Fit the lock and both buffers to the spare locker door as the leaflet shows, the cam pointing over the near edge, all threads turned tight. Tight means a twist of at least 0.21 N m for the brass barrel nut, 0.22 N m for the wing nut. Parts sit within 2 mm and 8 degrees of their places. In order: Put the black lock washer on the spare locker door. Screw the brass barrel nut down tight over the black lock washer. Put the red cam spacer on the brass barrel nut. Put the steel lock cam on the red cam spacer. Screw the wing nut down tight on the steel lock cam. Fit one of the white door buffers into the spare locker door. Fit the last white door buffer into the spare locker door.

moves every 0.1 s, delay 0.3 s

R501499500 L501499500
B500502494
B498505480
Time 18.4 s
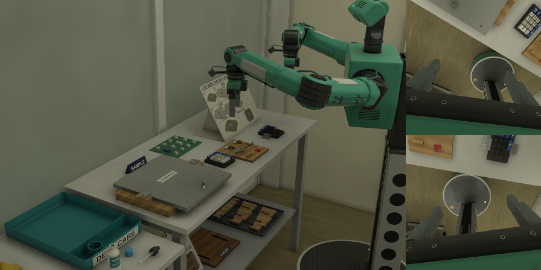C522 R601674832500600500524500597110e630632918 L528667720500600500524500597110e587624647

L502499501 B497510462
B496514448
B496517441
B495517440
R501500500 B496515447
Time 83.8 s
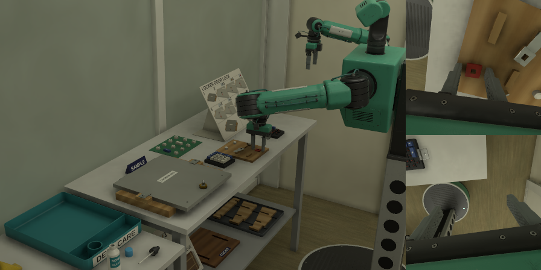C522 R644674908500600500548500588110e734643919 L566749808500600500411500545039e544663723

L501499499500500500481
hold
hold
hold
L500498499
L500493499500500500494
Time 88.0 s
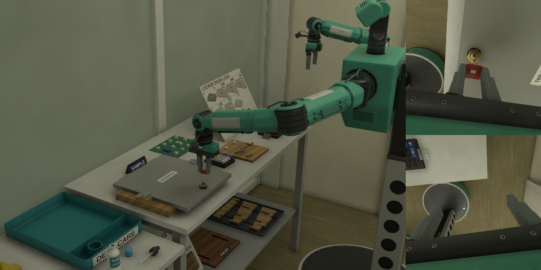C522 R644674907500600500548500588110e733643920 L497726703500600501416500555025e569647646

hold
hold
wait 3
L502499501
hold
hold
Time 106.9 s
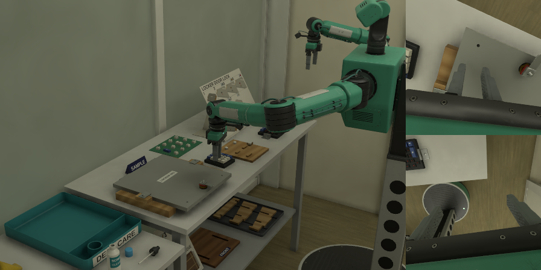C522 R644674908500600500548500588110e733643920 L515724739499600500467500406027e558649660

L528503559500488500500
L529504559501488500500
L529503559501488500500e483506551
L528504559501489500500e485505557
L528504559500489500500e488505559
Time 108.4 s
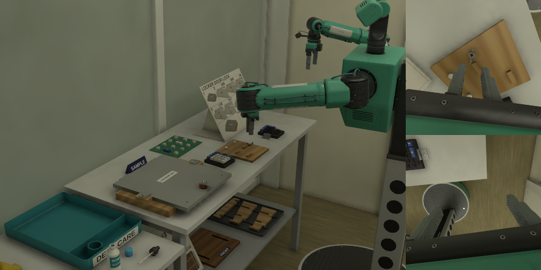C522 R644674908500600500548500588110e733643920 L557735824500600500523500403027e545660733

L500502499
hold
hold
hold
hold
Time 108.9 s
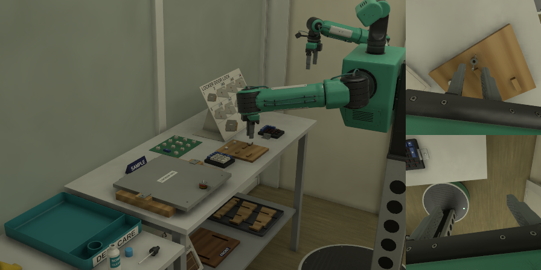C522 R644674908500600500548500588110e734643919 L558738824500600500523500403027e545662733

L500498498
L500499497
L500499497e500498502
Le500498502
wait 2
L501506499
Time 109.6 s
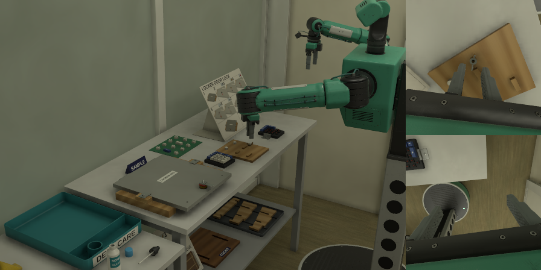C522 R644674908500600500548500588110e734643919 L557738824499600500523500403027e545661733

L501514499
L501520499
L501519500
L501516499
L501511499
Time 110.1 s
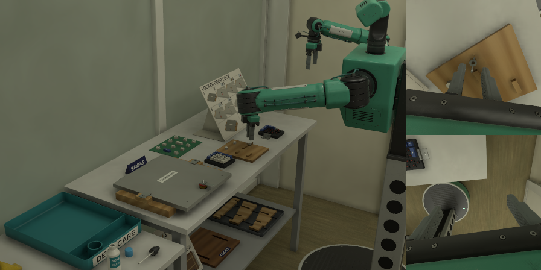C522 R644674908500600500548500588110e734643919 L557742824500600500523500403027e545664734

L501506499
L501503499
L500501499
hold
hold
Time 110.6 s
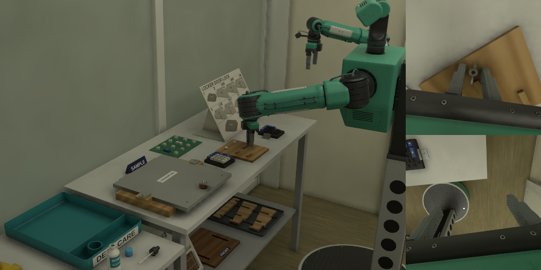C522 R644674908500600500548500588110e734643919 L558749824500600500523500403027e546667734

L501499499500500500483
hold
hold
L500499498
L500498498
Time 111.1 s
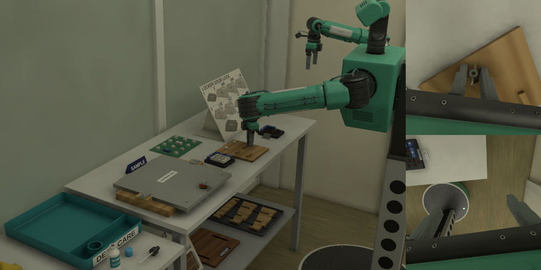C522 R644674908500600500548500588110e734643919 L558749824500600500523500403014e546667735

L500493499501500500495
L501487499
L501482499
L500481499
L500484498
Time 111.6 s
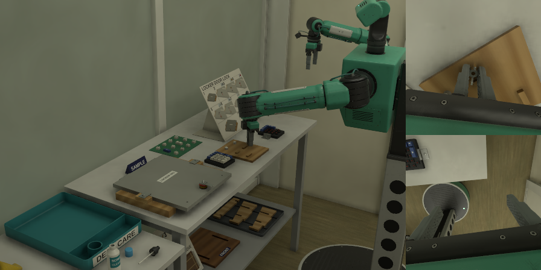C522 R644674908500600500548500588110e734643919 L558747824500600500523501403014e546666734

L501489498
L500492499
L500495499
L500497499
hold
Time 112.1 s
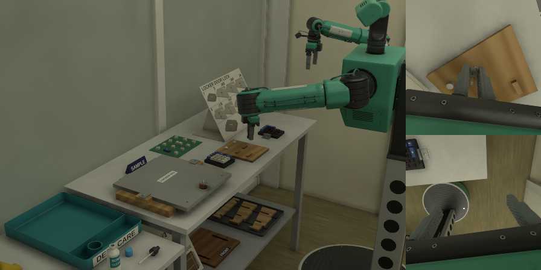C522 R644674908500600500548500588110e734643919 L558740824500600500523500403014e545663733

hold
hold
L500492498
L499484496500499500500
L495477485500496500500e496485487
L489476472500492500500
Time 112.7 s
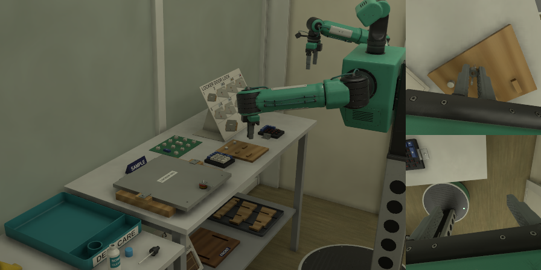C522 R644674908500600500548500588110e734643919 L558739824500600500523500403014e545662733

L481482457500488500500
L476491446500485500500
L473496441500483500500
L473496440500482500500
L474496440500482499500e508494446
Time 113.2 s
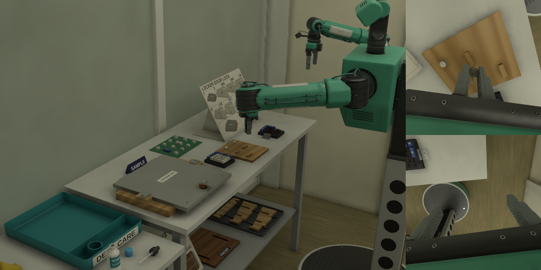C522 R644674908500600500548500588110e734643919 L552730813499600500534501406014e543656721

L474496441500483500500e511494448
L474496441499483500500e513494452
L473497441499483500500e516495452
L473497441500482500500e518495455
L474497441500482500500
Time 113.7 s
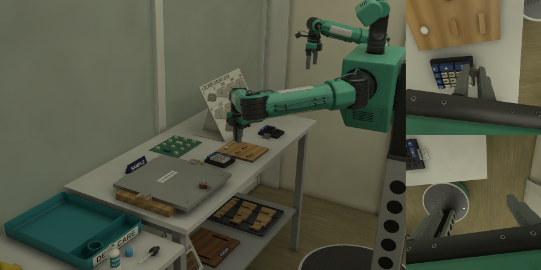C522 R644674908500600500548500588110e734643919 L535728779499600501565501424014e547653685

L474496441500483500500
L473495441500483500500
L473496441499483500500
L474497442499483500500
L474497442500482500500e517495478
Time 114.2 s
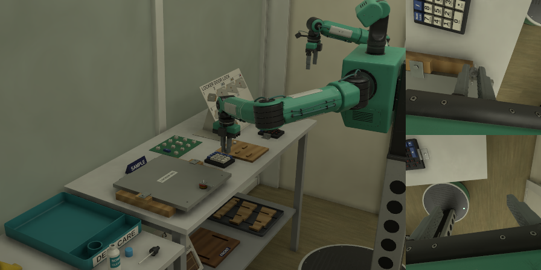C522 R644674907500600500548500588110e733644920 L520726748500600501586501449014e558651661

L474496442500483500500
L476496446500484501500
L479498452499486501500
L484500464499489500500
L490503476500493500500
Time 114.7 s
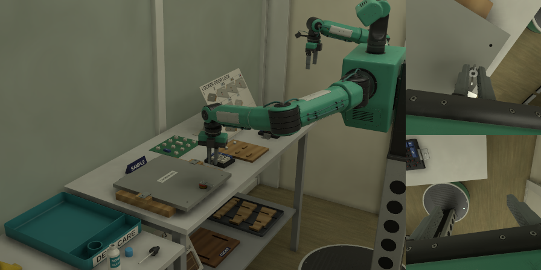C522 R644674907500600500548500588110e734643919 L504724717500600500598500479014e567649648

L495506487500496500500
L498507494
L500505499
L501503500500500501500
hold
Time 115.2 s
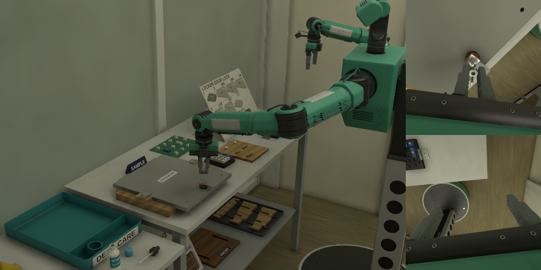C522 R644674907500600500548500588110e734643919 L497726703500600500600500494014e569650646

hold
L501499500
hold
hold
hold
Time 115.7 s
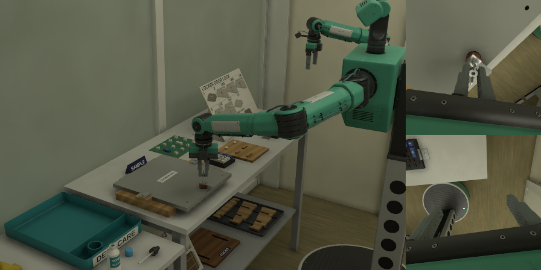C522 R644674907500600500548500588110e734643919 L497728703499600500600501494014e569650646

L502499501
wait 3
L501500500
L501502500
L501504500
L501505500
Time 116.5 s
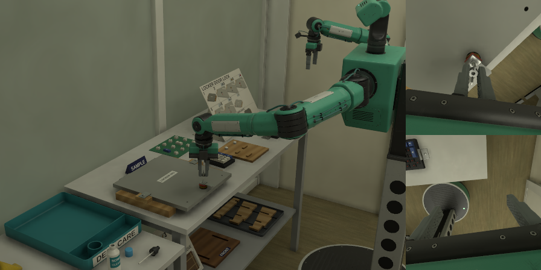C522 R644674907500600500548500588110e734643919 L497728703500600500600500494014e569650646

L501505500
L501505500
L501504500
L501504500
L501505500
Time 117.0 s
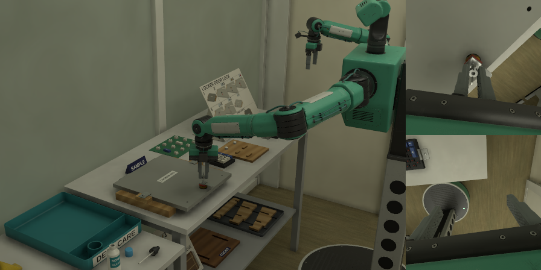C522 R644674907500600500548500588110e734643919 L497731703500600500600500494014e569651647

L501505500
L501504500
L501503500
L501502500
hold
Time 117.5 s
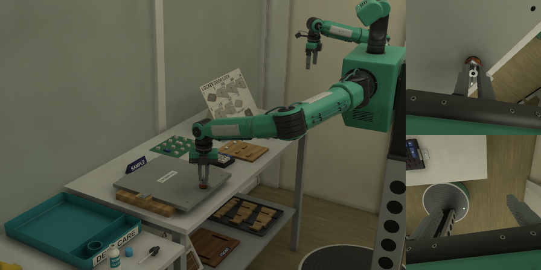C522 R644674907500600500548500588110e734643919 L497734703500600500600500494014e568652647

hold
hold
L501502499500517500500
L501502499500535500500
L501502499500547500500e499499501
L501502499500552500500
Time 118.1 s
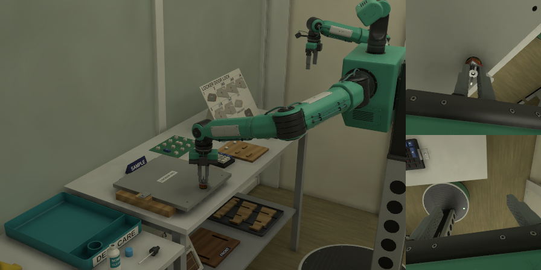C522 R644674907500600500548500588110e734643919 L497734703500600500600500491014e568652647

L501502499499555500500
L501502499499556500500
L500502500500557500500
L500502500500557500500e498498502
L500502500500556501500
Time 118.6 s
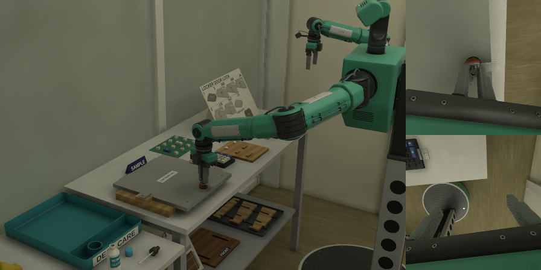C522 R644674907500600500548500588110e733643920 L498735703500600500554500416014e568652647

L500502500500556500500
L500502500500556500500
L500502500500556500500
L500502501500557500500
L500502501500557500500e498498502
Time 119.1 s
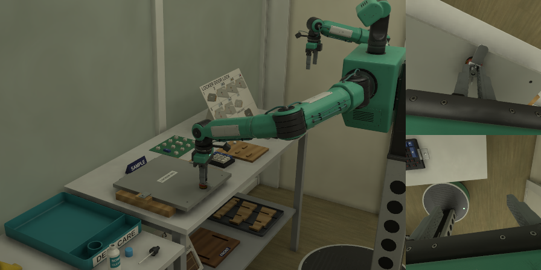C522 R644674907500600500548500588110e733643920 L498735703500600500456500410014e568652648

L500502501500557500500
L500502501500556500500
L501502501501556500500
L501502502501555500500
L501502502500549500500
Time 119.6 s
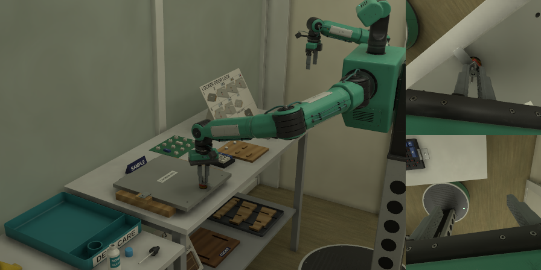C522 R644674907500600500548500588110e733643920 L497735703500600499400500502014e568652648

L501502502500541500500
L501502502500530500500e498498502
L501502501501520500500
L501502501501511500500
hold
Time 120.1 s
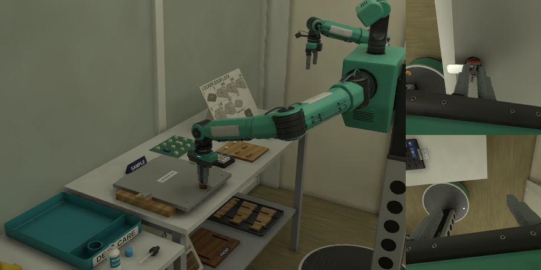C522 R644674907500600500548500588110e733643920 L497735703500600500429500571014e568652648

hold
L501499500500500500500
hold
hold
hold
L501499500500500500527
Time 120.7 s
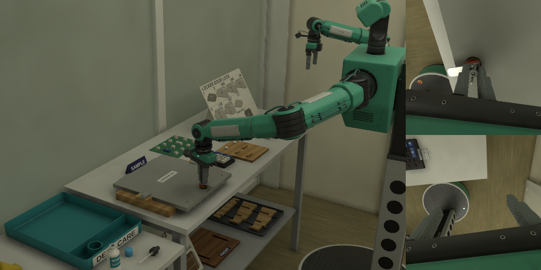C522 R644674907500600500548500588110e733643920 L497735703500600500439500579014e568651648

hold
hold
hold
L500499499
L494497494500496500500
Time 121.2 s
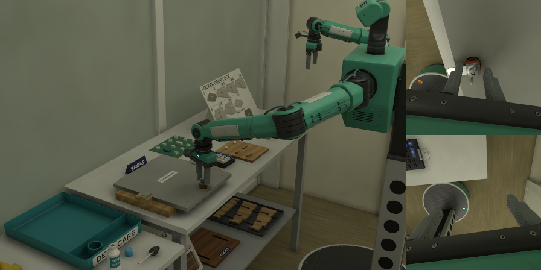C522 R644674907500600500548500588110e733643920 L497735703500600500439500579041e568651648

L485493489500492500500
L479494493500489500500
L478497502500489500500
L480499512500489500500
L484499517500489501500
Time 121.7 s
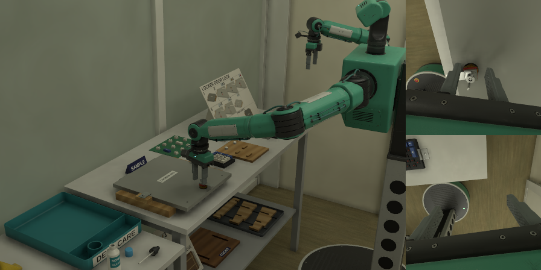C522 R644674907500600500548500588110e733643920 L491733700500600500431500573041e566652650

L496499519500489501500
L508499518500489501500
L515498515500489500500
L517498511500489500500
L517499505500489500500
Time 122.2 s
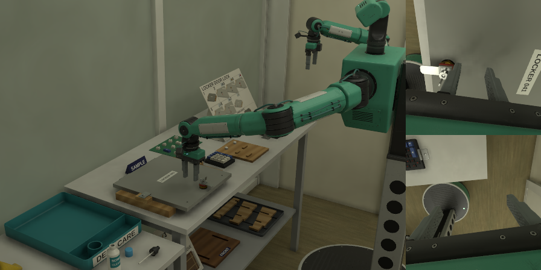C522 R644674907500600500548500588110e733643920 L486733708500600500419500559041e561653657

L515500498500489500500
L514500493501489500500
L513499490501489500500
L508499485500489500500
L501499481500489500500
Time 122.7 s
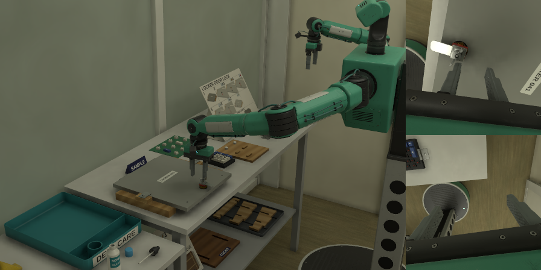C522 R644674907500600500548500588110e733643919 L494733710499600500408499539040e564652652

L497499479500489500500
L496499478500489500500
L492500482500489500500
L488500489500489500500e493498507
L486500497499489500500
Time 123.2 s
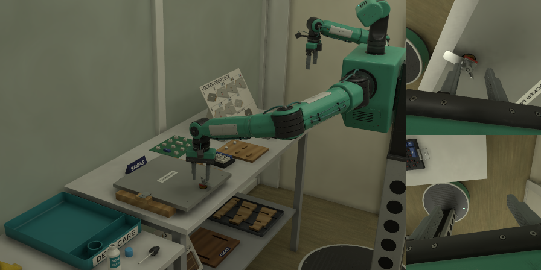C522 R644674908500600500548500588110e733643920 L494733701499600501402499519041e568652648

L485499501499489500500
L489499507500489500500
L495499512500489501500
L499499516500489501500
L500498518500489500500
